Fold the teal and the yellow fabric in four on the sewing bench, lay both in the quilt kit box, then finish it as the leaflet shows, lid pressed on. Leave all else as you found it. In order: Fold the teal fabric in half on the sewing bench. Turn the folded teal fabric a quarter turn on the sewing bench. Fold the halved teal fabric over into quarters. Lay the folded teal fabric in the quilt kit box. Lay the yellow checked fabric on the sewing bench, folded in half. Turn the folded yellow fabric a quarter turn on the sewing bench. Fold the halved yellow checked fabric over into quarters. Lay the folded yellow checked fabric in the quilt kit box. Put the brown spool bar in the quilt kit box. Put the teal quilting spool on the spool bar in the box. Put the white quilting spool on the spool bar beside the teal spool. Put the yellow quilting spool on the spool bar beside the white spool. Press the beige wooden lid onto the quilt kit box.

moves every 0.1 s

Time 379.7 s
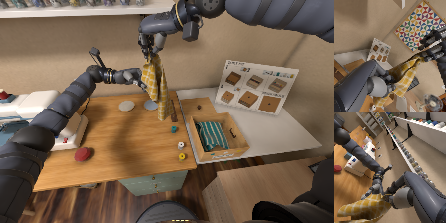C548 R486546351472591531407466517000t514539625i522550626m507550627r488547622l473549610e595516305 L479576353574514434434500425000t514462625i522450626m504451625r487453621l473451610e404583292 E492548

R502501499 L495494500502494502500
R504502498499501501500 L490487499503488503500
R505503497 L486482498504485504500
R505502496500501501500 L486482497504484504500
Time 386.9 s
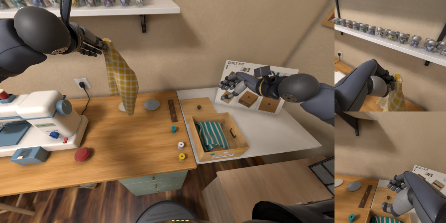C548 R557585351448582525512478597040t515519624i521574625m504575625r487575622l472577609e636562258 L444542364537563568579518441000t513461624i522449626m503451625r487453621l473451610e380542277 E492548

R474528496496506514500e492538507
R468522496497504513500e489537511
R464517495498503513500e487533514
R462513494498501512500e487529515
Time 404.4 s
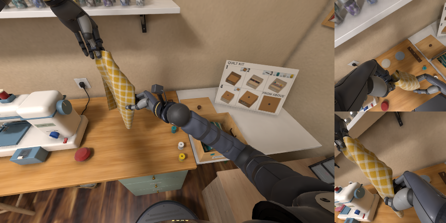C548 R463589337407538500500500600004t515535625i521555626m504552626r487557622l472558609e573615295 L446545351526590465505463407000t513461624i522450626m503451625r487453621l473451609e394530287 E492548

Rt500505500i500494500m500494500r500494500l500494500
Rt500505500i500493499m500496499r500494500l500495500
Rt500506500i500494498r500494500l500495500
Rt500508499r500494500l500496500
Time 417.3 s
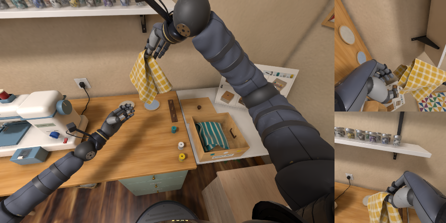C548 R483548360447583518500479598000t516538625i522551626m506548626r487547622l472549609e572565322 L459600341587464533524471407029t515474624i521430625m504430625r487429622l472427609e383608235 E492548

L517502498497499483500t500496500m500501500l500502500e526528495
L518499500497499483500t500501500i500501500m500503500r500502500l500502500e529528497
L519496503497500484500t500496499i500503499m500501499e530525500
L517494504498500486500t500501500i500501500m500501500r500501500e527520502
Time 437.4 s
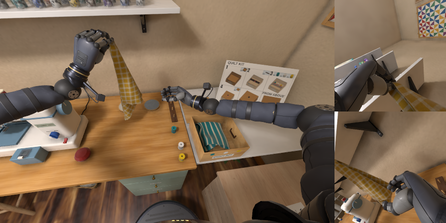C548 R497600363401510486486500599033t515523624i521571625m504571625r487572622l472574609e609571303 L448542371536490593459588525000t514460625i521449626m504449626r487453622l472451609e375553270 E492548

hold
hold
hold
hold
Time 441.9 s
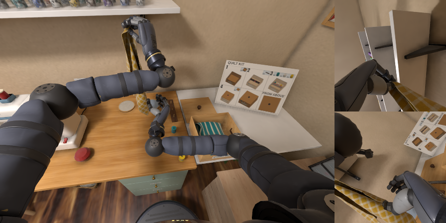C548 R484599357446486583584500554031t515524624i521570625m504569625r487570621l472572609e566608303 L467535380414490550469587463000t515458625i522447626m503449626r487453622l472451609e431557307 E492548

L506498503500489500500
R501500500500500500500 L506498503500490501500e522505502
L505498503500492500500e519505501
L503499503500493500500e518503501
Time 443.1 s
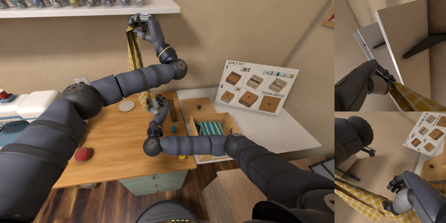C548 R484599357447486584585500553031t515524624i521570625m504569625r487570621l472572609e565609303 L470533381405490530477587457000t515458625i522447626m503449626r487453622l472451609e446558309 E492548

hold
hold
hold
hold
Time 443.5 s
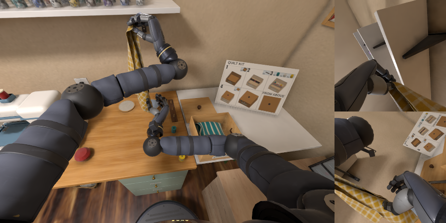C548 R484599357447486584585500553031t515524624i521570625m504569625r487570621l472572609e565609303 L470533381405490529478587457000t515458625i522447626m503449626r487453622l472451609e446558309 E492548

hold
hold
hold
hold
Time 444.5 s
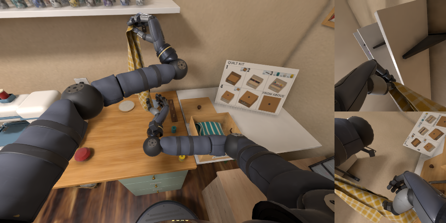C548 R484599357447486584585500553031t515524624i521570625m504569625r487570621l472572609e565609303 L470533381405490529478587457000t515458625i522447626m503449626r487453622l472451609e446558309 E492548

R494499524
R493499531e491491508
R493499531e491490509
R495498528e492492507
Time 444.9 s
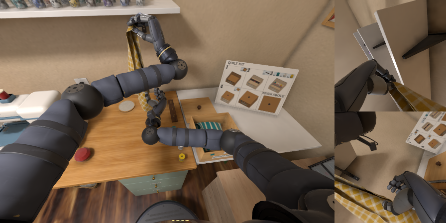C548 R481599370447486584585500553031t515524624i521570625m504569625r487570621l472572609e562606306 L470534381405490529478587457000t515458625i522447626m503449626r487453622l472451609e446558308 E492548

R497499524e494494505
R500499520e497494505
R502500517
R503500515
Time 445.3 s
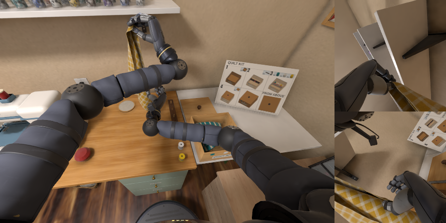C548 R481598378447486584585500553031t515524624i521570625m504569625r487570621l472572609e560603308 L470534381405490529478587457000t515458625i522447626m503449626r487453622l472451609e446558309 E492548

R503500513
R502500508
hold
hold
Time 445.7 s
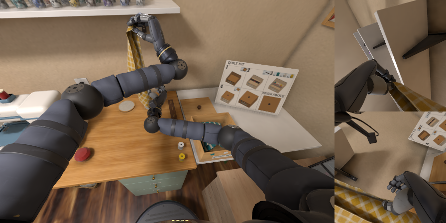C548 R482598382447486584585500553031t515524624i521570625m504569625r487570621l472572609e560603308 L470534381405490529478587457000t515458625i522447626m503449626r487453622l472451609e446558309 E492548

hold
hold
hold
hold
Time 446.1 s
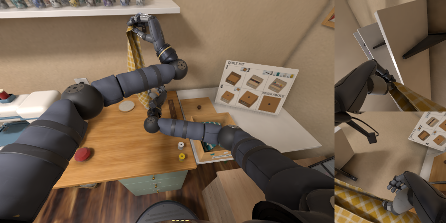C548 R482598382447486584585500553031t515524624i521570625m504569625r487570621l472572609e560603308 L470534381405490529478587457000t515458625i522447626m503449626r487453622l472451609e446558309 E492548

hold
hold
hold
hold
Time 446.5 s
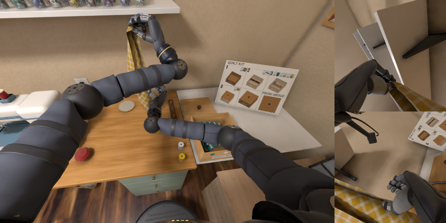C548 R482598382447486584585500553031t515524624i521570625m504569625r487570621l472572609e560603308 L470534381405490529478587457000t515458625i522447626m503449626r487453622l472451609e446558309 E492548

hold
hold
hold
hold
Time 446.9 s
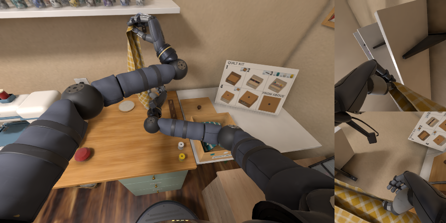C548 R482598382447486584585500553031t515524624i521570625m504569625r487570621l472572609e560603308 L470534381405490529478587457000t515458625i522447626m503449626r487453622l472451609e446558309 E492548

hold
hold
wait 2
R502500504
R503500507
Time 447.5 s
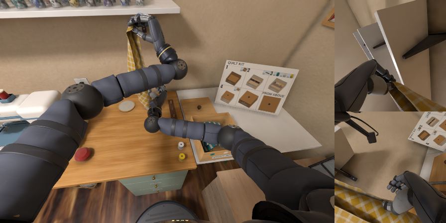C548 R482598383447486584585500553031t515524624i521570625m504569625r487570621l472572609e560603309 L470534381405490529478587457000t515458625i522447626m503449626r487453622l472451609e446558309 E492548

R505499508
R506499506
R505500503
hold
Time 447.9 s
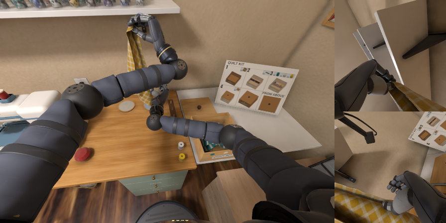C548 R484598385447486584585500553031t515524624i521570625m504569625r487570621l472572609e561602309 L470534381405490529478587457000t515458625i522447626m503449626r487453622l472451609e446558309 E492548

hold
hold
hold
hold
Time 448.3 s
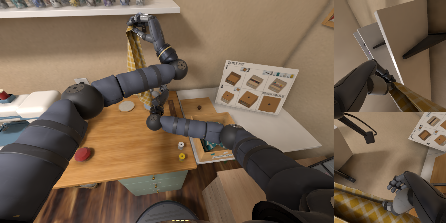C548 R484598385447486584585500553031t515524624i521570625m504569625r487570621l472572609e562602309 L470534381405490529478587457000t515458625i522447626m503449626r487453622l472451609e446558309 E492548

hold
hold
hold
hold
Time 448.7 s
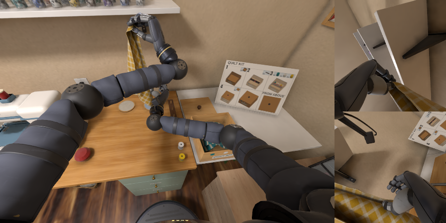C548 R484598385447486584585500553031t515524624i521570625m504569625r487570621l472572609e562602309 L470534381405490529478587457000t515458625i522447626m503449626r487453622l472451609e446558309 E492548

R500501504
R500503509
R500504511e496496503
R500505510
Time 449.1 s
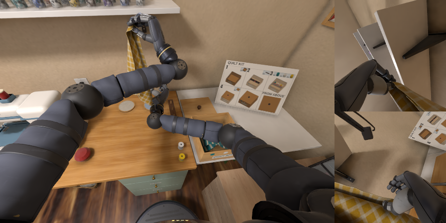C548 R484600388447486584585500553031t515524624i521570625m504569625r487570621l472572609e560602309 L470534381405490529478587457000t515458625i522447626m503449626r487453622l472451609e446558309 E492548

R500503506
hold
hold
hold
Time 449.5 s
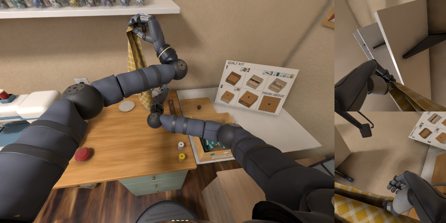C548 R484601389447486584585500553031t515524624i521570625m504569625r487570621l472572609e560601310 L470534381405490529478587457000t515458625i522447626m503449626r487453622l472451609e446558309 E492548

hold
hold
hold
hold
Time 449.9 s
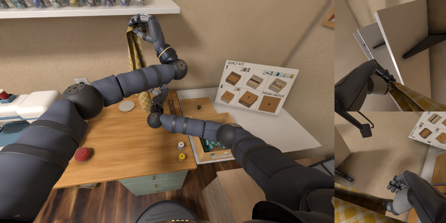C548 R484601389447486584585500553031t515524624i521570625m504569625r487570621l472572609e560601309 L470534381405490529478587457000t515458625i522447626m503449626r487453622l472451609e446558309 E492548

hold
hold
hold
R497499500
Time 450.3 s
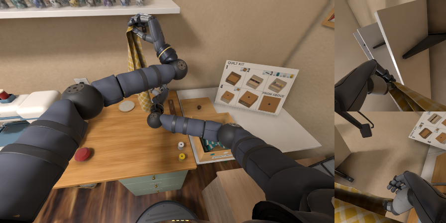C548 R484601389447486584585500553031t515524624i521570625m504569625r487570621l472572609e560601310 L470534381405490529478587457000t515458625i522447626m503449626r487453622l472451609e446558309 E492548

R494498501
R493497501
R494498500
R496499500
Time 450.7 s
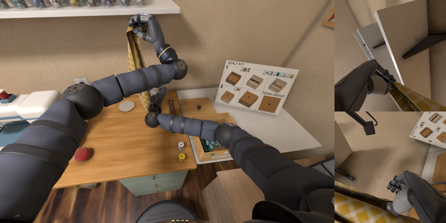C548 R481600390447486584585500553031t515524624i521570625m504569625r487570621l472572609e558601310 L470534381405490529478587457000t515458625i522447626m503449626r487453622l472451609e446558309 E492548

hold
hold
hold
hold
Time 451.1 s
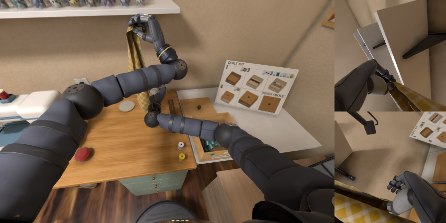C548 R481600390447486584585500553031t515524624i521570625m504569625r487570621l472572609e557601310 L470534381405490529478587457000t515458625i522447626m503449626r487453622l472451609e446558309 E492548

hold
hold
hold
hold
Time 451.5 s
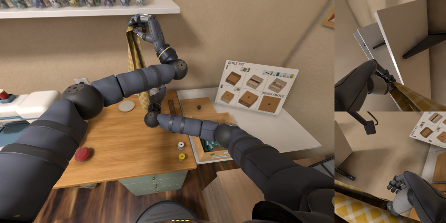C548 R481600390447486584585500553031t515524624i521570625m504569625r487570621l472572609e557601310 L470534381405490529478587457000t515458625i522447626m503449626r487453622l472451609e446558309 E492548

Rt500505500i500496500m500495500r500495500l500495500
hold
Rt500505500i500495500m500495500r500495500l500495500
Rt500505500i500495500m500495500r500495500l500495500
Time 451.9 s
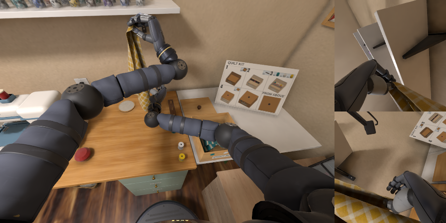C548 R481600390447486584585500553021t515529624i521565625m504564625r487565622l472567609e557601310 L470534381405490529478587457000t515458625i522447626m503449626r487453622l472451609e446558309 E492548

Ri500495500m500495500r500495500l500495500
Rt500504500i500495500m500495500r500495500l500494500
Rt500505500i500495500m500495500r500495500l500494500
Ri500495500m500495500r500495500l500494500
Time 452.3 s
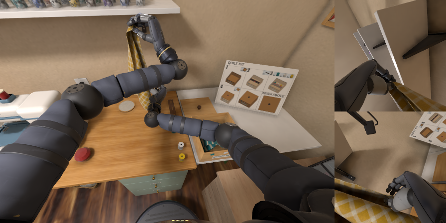C548 R481600390447486584585500553009t516534625i521559625m504558625r487558622l472559609e557601310 L470534381405490529478587457000t515458625i522447626m503449626r487453622l472451609e446558309 E492548

Rt499505500i500495500m500495500r500495500l500494500
Rt499505500i500495500m500495500r500495500l500494500
Rt500505500i500495500m500495500r500495500l501494500
Rt500505500i500494500m500495500r500495500l501494500
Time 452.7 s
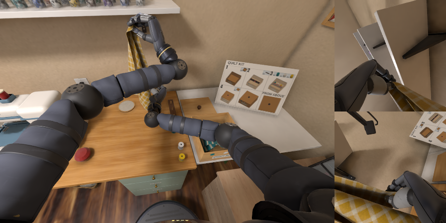C548 R481600390447486584585500553000t515538625i521554626m504552626r487553622l472553610e557601310 L470534381405490529478587457000t515458625i522447626m503449626r487453622l472451609e446558309 E492548

Rt500507500i500494499m500494500r500495500
Rt500508499i500493498m500495499r500496500
Rt501512496i499493498m500496498
Rt503526489i498486494m501492495
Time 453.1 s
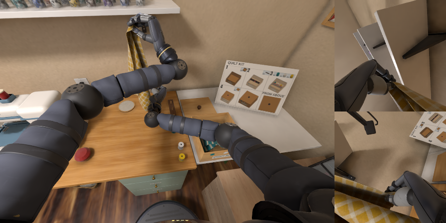C548 R481600390447486584585500553000t514539626i521552626m503550627r487547622l473549610e557601310 L470534381405490529478587457000t515458625i522447626m503449626r487453622l472451609e446558309 E492548

Rt505537482i497480491m501489494
Rt505538481i498478490m502488494
hold
hold
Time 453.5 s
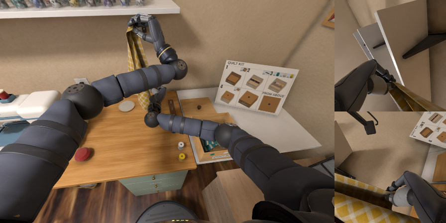C548 R481600390447486584585500553000t515541625i522552626m508550626r487547622l473549610e557601310 L470534381405490529478587457000t515458625i522447626m503449626r487453622l472451609e446558309 E492548

hold
hold
hold
hold
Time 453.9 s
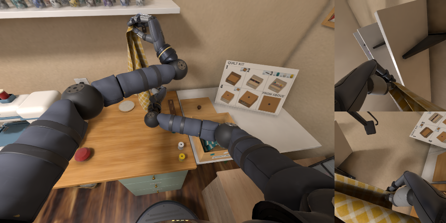C548 R481600390447486584585500553000t515541625i522552626m508550626r487547622l473549610e557601310 L470534381405490529478587457000t515458625i522447626m503449626r487453622l472451609e446558309 E492548

hold
hold
hold
hold
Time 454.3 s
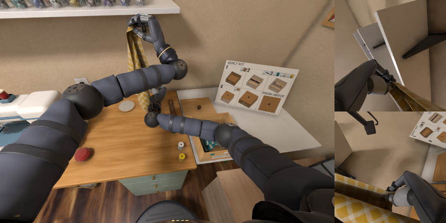C548 R481600390447486584585500553000t515541625i522552626m508550626r487547622l473549610e557601310 L470534381405490529478587457000t515458625i522447626m503449626r487453622l472451609e446558309 E492548

hold
hold
hold
hold
hold
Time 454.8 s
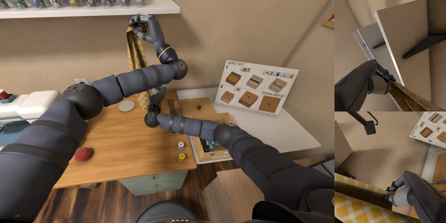C548 R481600390447486584585500553000t515541625i522552626m508550626r487547622l473549610e557601310 L470534381405490529478587457000t515458625i522447626m503449626r487453622l472451609e446558309 E492548

hold
hold
hold
R502498499500492499500 L496500498502504495500
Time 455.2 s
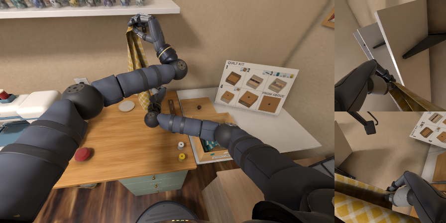C548 R481600389446486583584500554000t515541625i522552626m508550626r487547622l473549610e557601310 L470534381405491530478588457000t515458625i522447626m503449626r487453622l472451609e446558309 E492548

R504496498499485498500 L491501497503507489500
R506495497499482498500e539488503 L489502497502508487500
R505494497499481498500e537485503 L490502497502509487500
R505494498499480498500e536484502 L489502497503509487500
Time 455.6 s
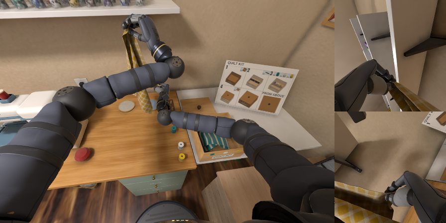C548 R482598388426489566567498574000t515542625i522552626m508550627r487547622l473549610e571597311 L466535381410507542490592463000t515458625i522447626m503449626r487453622l472451609e439560308 E492548

R504495498499480498500 L488503497503508487500
R504495499499481498500m497488493 L488503497503508487500
R504495499499481498500 L489502496503508487500
R503495499499481497500 L489502496502509487500
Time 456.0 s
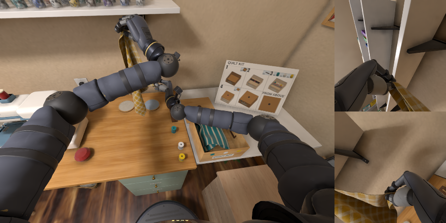C548 R483596386410492543543498590000t515542625i522553626m508550627r487547622l473549610e583591311 L461537380418522553504594467000t515458625i522447626m503449626r487453622l472451609e433563307 E492548

R503494499499481497500 L489503497502509487500
R503494499499481498500 L488503497503508487500
R502494500499481498500 L489503497503508487500e483507495
R502497500499485498500 L491502497502507489500
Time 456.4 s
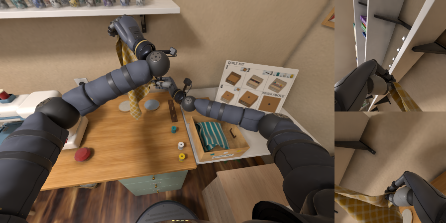C548 R484594385402496518518498598000t515543625i522553626m508551627r487547622l473549610e590587309 L457539379431534564517594469000t515458625i522447626m503449626r487453622l472451609e426567305 E492548

R502498500500488499500 L493502498501505492500
R499496498500489499500 L494502498501504494500
R499497499499490499500 L494501498502504494500
R501498500499491499500 L494502498502504493500
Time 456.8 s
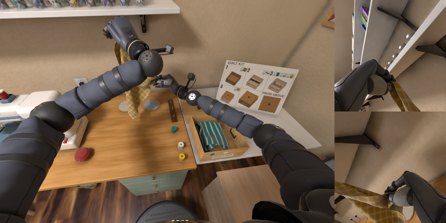C548 R483593385400498503503499600000t515543625i522553627m508551627r487547622l473549610e589596305 L455540378439539569525592470000t515458625i522447626m503449627r487453622l472451609e421569304 E492548

R503501501499490498500 L493502498501505492500
R503497501500489498500 L493502498501505492500
R502494499500490497500 L491503498500506491500
R501493497501492494500 L489504498497507488500
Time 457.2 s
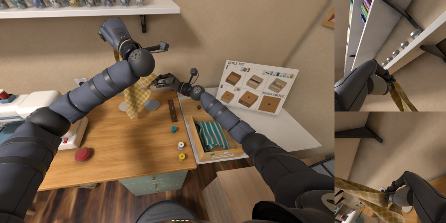C548 R485592384401502488488500599000t515543625i522553627m508551627r487547622l473549610e581605301 L452541378451546574534588468000t515458625i522447626m503449627r487453622l472451609e418572302 E492548

R502490496502495491500 L486504497495507485500
R502489495502497490500 L485505496493508484500e484506492
R503490495502498489500 L484506496492508485500
R502490496502498488500e512479509 L484506496492507485500
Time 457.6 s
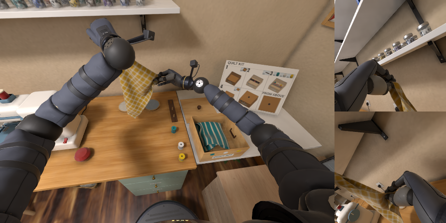C548 R486589382402516484484499599000t515543625i522553627m508551627r487547622l473549610e587597305 L447544376469561573547577456000t515458625i522447626m503449627r487453622l472451609e411575299 E492548

R502490497502498488500e509479509 L485506497492507485500
R501491498502498489500 L485506497493508484500
R501491498502498489500 L485507497493508484500
R501491497502498488500 L485507496492508485500
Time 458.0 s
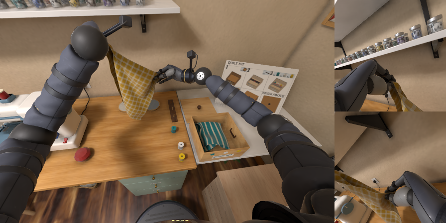C548 R486586381407532483481499598000t515543625i522553627m508551627r487547622l473549610e590588309 L442547375493573568557559443000t515458625i522447626m503449627r487453622l472451609e407579295 E492548

R501490498502499488500 L485507497492508485500
R501490498502499489500 L485507497492507485500
R500490498502498489500 L485508497492507484500
R500489498502498488500 L485508498492508484500
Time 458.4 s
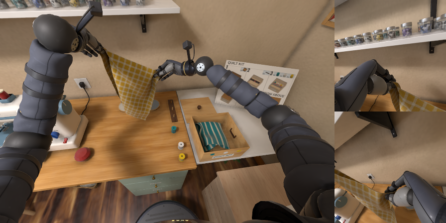C548 R487582380415550482479500598000t515543625i522553627m508551627r487547622l473549610e591580312 L436551373521580557561535429000t515458625i522447626m503449627r487453622l472451609e403582291 E492548

R498488497503500487500 L485509498493508488500
R498487496504503487500 L485510497494508493500
R498486496505506486500 L485510496494507497500
R498485496505508485500 L485510496495508501500
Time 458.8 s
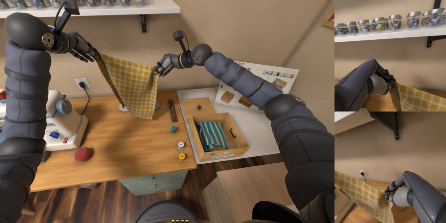C548 R487577379426566490484497599000t515543625i522553626m508550626r487547622l473549610e590572315 L430555371534582546555523420000t515458625i522447627m503449627r487453622l472451609e399585287 E492548

R496484496506509485500 L486511497496508503500
R496484496506510485500e489474509 L485512497496508504500
R495483496506510485500 L485512497496508504500
R495482496506510485500 L486512496495508503500
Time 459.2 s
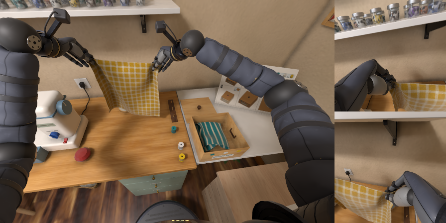C548 R486571378442581506498491600000t516543625i522553626m508550626r487547622l473549610e586561319 L424561370534586537543520412000t515458625i522447627m503449627r487453622l472451609e395586283 E492548

R495483496506510485500 L487513497495508503500
R495484497506509485500 L486512497496508504500
R496488497505507489500 L490508498497506503500
R498494499 L495503499
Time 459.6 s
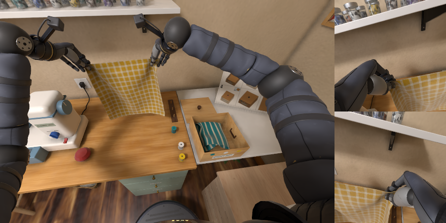C548 R485565378458589519507483598000t516543625i522553626m508550626r487547622l473549610e578552322 L419565369534589529534517407000t515457625i522447627m503449627r487453622l472451609e392586280 E492548

hold
R502500500500500499500
hold
hold
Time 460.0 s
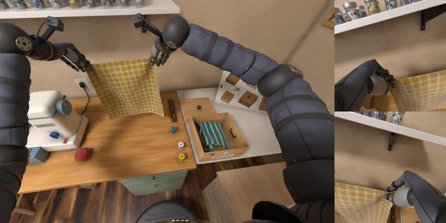C548 R485565378459589519507482598000t516543625i522553626m508550626r487547622l473549610e577552322 L419565369534590529534517407000t515457625i522447627m503449627r487453622l472451609e391586280 E492548

hold
hold
hold
hold
